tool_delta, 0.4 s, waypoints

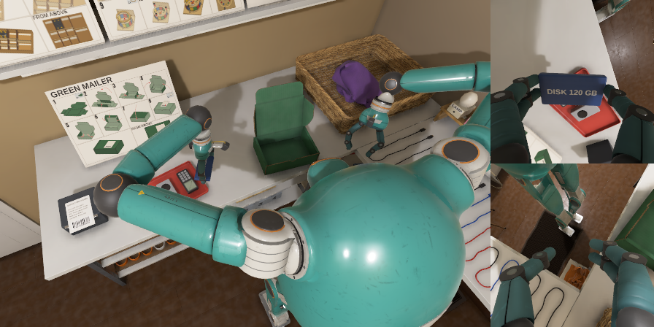R 414 790 601, -23 87 -44, -84 5 54, 51, tips 0 -35 146, 12 34 146, -12 33 146. L -123 816 539, -1 100 -2, -8 -2 -100, 94, tips 0 56 146, 12 -55 147, -12 -55 147. Base. Camera 936, 1 83 56, 100 -2 0

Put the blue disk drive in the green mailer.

R500500500500500500500t500500500i500500500m500500500 L609451498500500551485t500482500i500515501m500515501 B500500500
